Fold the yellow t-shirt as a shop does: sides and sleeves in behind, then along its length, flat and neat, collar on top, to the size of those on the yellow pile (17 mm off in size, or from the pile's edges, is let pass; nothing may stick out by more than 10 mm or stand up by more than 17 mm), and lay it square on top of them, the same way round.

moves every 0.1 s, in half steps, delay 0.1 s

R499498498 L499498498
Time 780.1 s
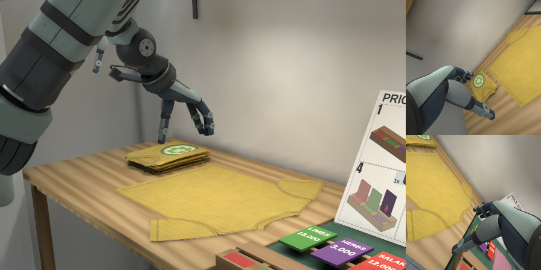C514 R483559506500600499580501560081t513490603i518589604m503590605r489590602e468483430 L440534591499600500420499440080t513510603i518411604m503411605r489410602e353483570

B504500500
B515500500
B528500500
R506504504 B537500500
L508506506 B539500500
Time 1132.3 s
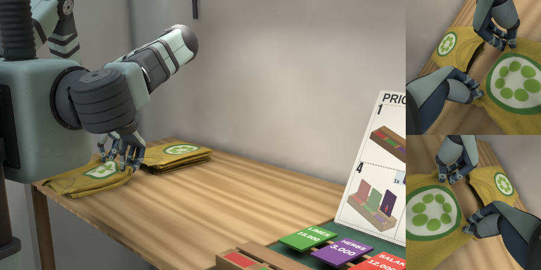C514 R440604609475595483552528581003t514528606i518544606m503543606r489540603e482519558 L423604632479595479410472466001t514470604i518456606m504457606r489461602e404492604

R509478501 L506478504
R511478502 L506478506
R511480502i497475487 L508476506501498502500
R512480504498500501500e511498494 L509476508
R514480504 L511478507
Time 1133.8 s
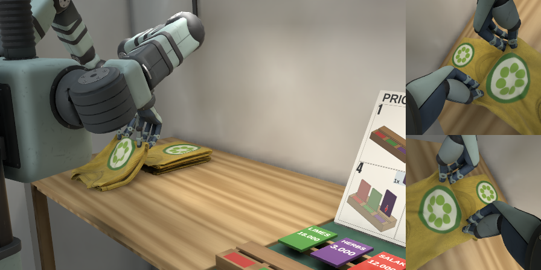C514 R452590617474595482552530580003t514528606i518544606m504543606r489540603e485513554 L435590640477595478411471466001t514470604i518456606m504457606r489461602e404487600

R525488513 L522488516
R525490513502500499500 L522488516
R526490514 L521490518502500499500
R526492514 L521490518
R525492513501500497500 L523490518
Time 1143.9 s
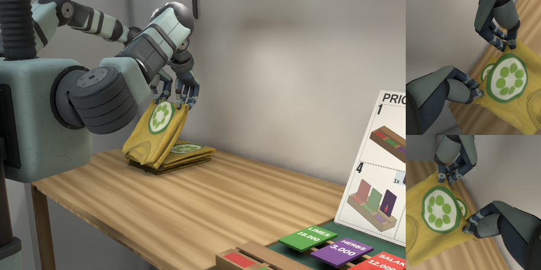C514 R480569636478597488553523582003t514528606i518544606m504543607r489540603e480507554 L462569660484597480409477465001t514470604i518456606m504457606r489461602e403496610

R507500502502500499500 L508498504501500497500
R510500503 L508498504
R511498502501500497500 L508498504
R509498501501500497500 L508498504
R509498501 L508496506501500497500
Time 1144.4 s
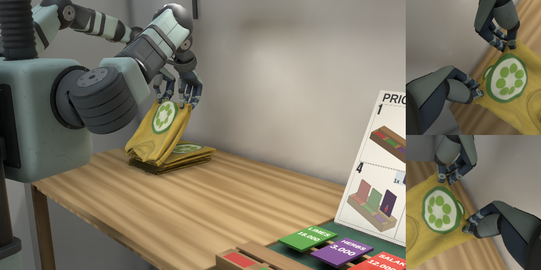C514 R482569638478597489553521582003t514528606i518544606m504543607r489540603e479508555 L464569661485597481409479465001t514470604i518456606m504457606r489461602e403498611

R511498502502500499500 L508498504
R510498503 L508498504
R509498501502500499500 L506498504502500499500
R509500501 L506496504
R509498501501502497500 L505496503
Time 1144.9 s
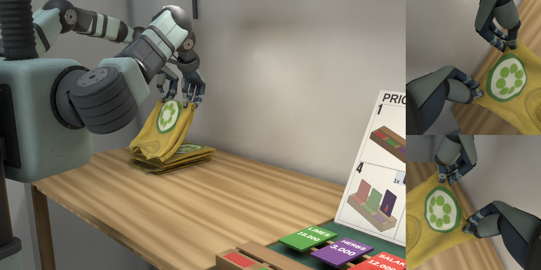C514 R485569639479597490553520583003t514528606i518544606m504543607r489540603e478509556 L467569663486597482409480465001t514470604i518456606m504457606r489461602e404500612

R506498500 L504498501499500498500
R503498497502500499500
hold
hold
hold
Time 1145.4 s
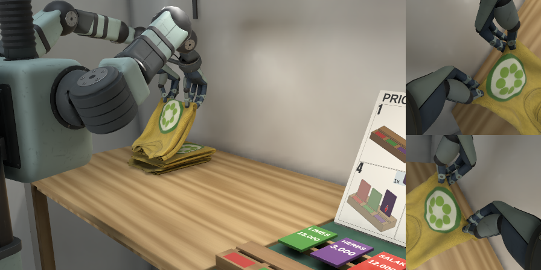C514 R486569640479597491553519583003t514528606i518544606m504543607r489540603e478509556 L468569664487597481408481465001t514470604i518456606m504457606r489461602e404502613

hold
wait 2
R503502497 L500502500
R506508498 L503506503502500499500
R507510502 L503508503
R507512502 L505510503
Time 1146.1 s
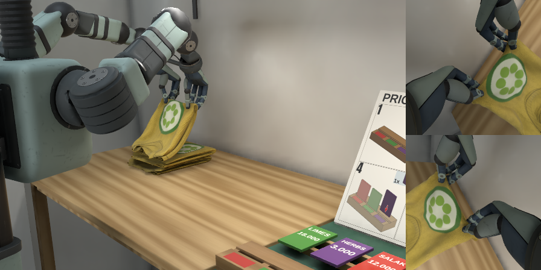C514 R487570641479597491553519582003t514528606i518544606m504543607r489540603e478510556 L469570664487597482408481465001t514470604i518456606m504457606r489461602e404503614

R505512503501500497500 L506512504
R507514502 L504514505
R509514501502500499500 L504514505501500497500
R509516501502500499500 L506514504
R510518503 L508516504
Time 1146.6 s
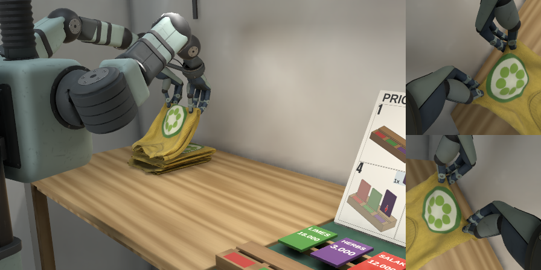C514 R488574642480598492553518583003t514528606i518544606m504543607r489540603e478513558 L471574666488598482408482465001t514470604i518456606m504457606r489461602e405507616

R508518504 L508516504
R508518504502500499500 L506518504501500497500
R507518502503500497500 L504518505
R509516501 L503518503
R509518501 L505516503501500497500
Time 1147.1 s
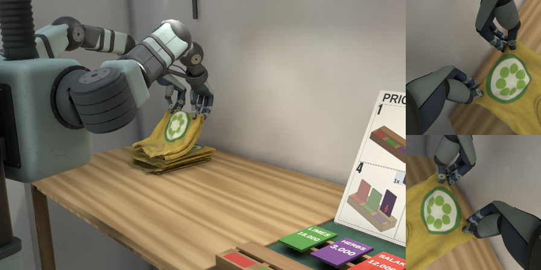C514 R491579645481598493553516583003t514528606i518544606m504543607r489540603e478516559 L473579668489598483408483465001t514470604i518456606m504457606r489461602e407512618

R507520502502500499500 L505518503
R504520501504500499500 L506518504501498497500
R506518500 L503518503
R506518500 L503516501501500497500
R504518501501500497500 L503516501
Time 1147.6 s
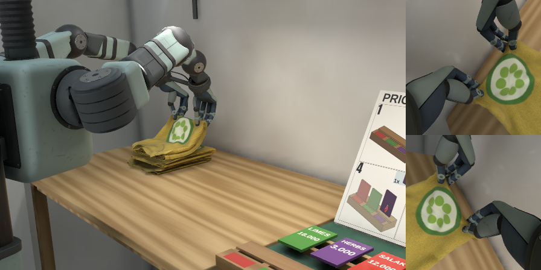C514 R492584646481598494554515583003t514528606i518544606m504543607r489540603e478520560 L474584670491598483408485464001t514470604i518456606m504457606r489461602e407517619

R504516501503500497500 L503516501501500497500
R504516499 L503514501
R504516499502500499500 L503514501501500497500
R504516499504500499500 L500514500
R503514497 L500514500501500497500
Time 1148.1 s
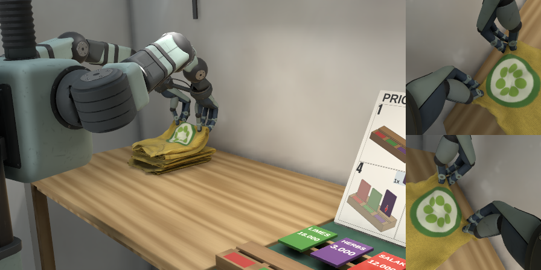C514 R494589648483598496554513583003t514528606i518545606m504543607r489540603e478524561 L476589671493598484407487464001t514470604i518456606m504457606r489461602e408522620

R503512497 L499510498
R501512497501500497500 L499510498501500497500
R501510497 L499510498
R501508496 L499508498
R501504496502500499500 L497502497502500499500
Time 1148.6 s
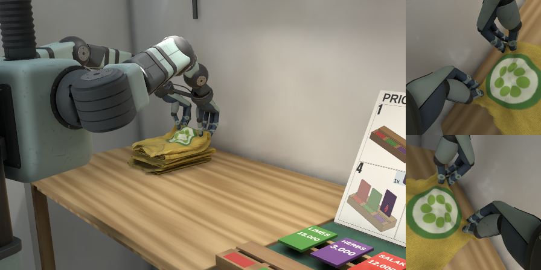C514 R494592648484599497554511584003t514528606i518545606m504543607r489540603e479526561 L477593672494599484407489464001t514470604i518456606m504457606r489461602e408525621

hold
hold
hold
hold
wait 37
R501502496 L499502498
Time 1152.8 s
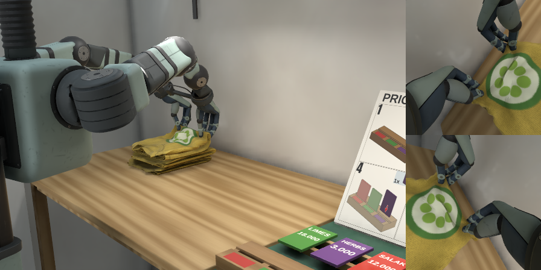C514 R494593648484599498554511584003t514529606i518545606m504543607r489540603e479526561 L477593672495599485407490464001t514470604i518456606m504457606r489461602e408525621

R503506497 L501506497
R504510499 L500508500
R504512499502500499500 L502510499501500497500
R504512499 L502510499
R505512496 L500510500
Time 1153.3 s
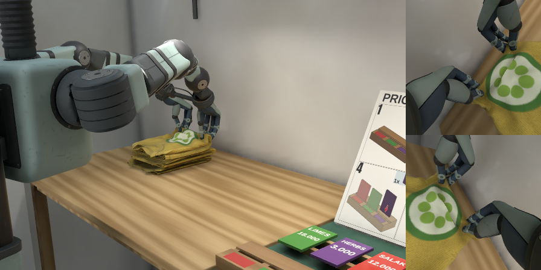C514 R495595649484599498554510584003t514529605i518545606m504543607r489540603e479528562 L477595673495599485407490464001t514470604i518456606m504457606r489461602e408528622

R503512497501500497500 L499512498
R503512497 L499512496501500497500
R503510495502502499500 L499510496
R501510496 L499508496
R501510496502500499500 L499508496
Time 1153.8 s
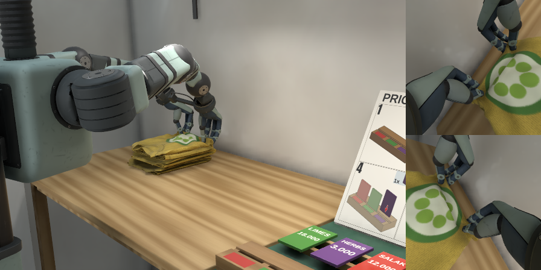C514 R496598650485599499554509584003t514529605i518545606m504543607r489540603e478530562 L478599674497599486407492464001t514470604i518456606m504457606r489461602e408533622

R500512494 L498508494501500497500
R500512494502500499500 L496508495
R498510494 L496508495
R498510494
hold
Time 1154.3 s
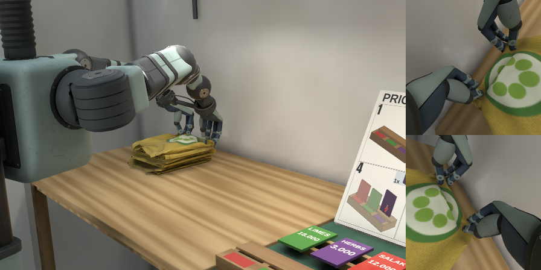C514 R497599650486599501554507584003t514529605i518545606m504543607r489539603e480531562 L479600674498599486407493464001t514470604i518456606m504457606r489461602e408534622

hold
R498502494499500498500t504541477i497474487m501485492r500499499 L497498497500500500500t504463479m501514492
R499496496t502531485i498483492m500492495r499504500 L497492497t502473487i498517492m500507495r500496501
R499494496502500499500t499508496i499500498m500506498r500511501 L497490497501500497500t499494497i500498499m500493499r499485502
R499494496504500499500t498491499i500513499m500515498r500518500 L499492496t498510500i499491498m500487499r499481500
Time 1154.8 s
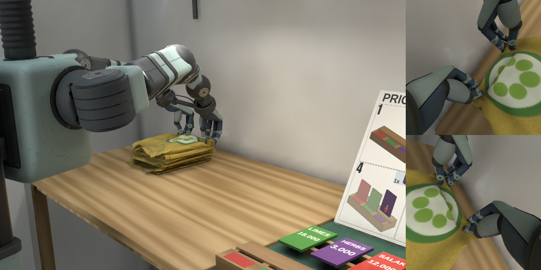C514 R497599650486599501554506584003t514529605i518545606m503544607r489542603e479531562 L479599674498599486407494464001t514470604i518455606m503456606r489459603e408534622

R501494497503500497500t498488499i500516499m501514498r501514499 L501494496503500495500t498513500i499485499m501487499r501487499
R502494499505500496500t499487500i500514499m501513499 L501494496503500495500t498515500i499485498m501486498r501493499
R500496500505500496500i500508499m500506500r501506499 L503494495503500495500t499511500i500490500m500493500r501495499
R502496499507500496500t500498500i500501499m500501500 L503496497502500493500t500504500i500498500m500498500
R501498502507500496500t500501500i500498500 L503498497504500492500t500499501
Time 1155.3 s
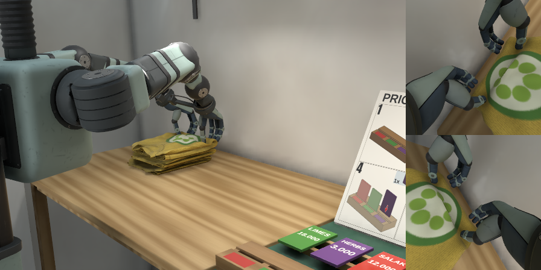C514 R497598651489599505555502584032t513517604i518562605m503561605r490559602e481529561 L480598674503599488407499464032t512483604i517438605m503439605r489442602e408531622

R503498501508500497500r500501500 L503498497504500492500r500499500
R502498499508500497500 L504496494504502492500
R502496499507500496500 L503498495502502493500
R499498498505500496500 L501496496502500493500
R501498496503500497500e507510496 L497494497503500495500
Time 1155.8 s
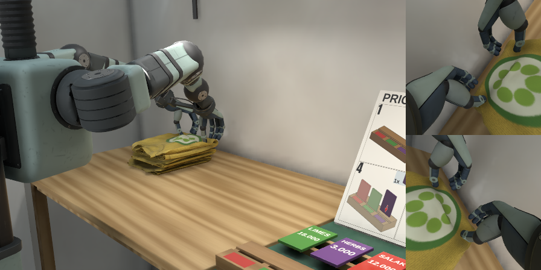C514 R498598652493599512554494584029t513519604i518560605m503560605r490560602e484528559 L481598675510599490407506464029t513482605i517440605m503440605r489440602e407530622

R498496494503500497500 L497492497503500495500
R500494494504500499500 L498492494
R498490494506500498500 L496492493501500497500
R498488494 L494488496503500495500
R497488492504500499500 L494486496
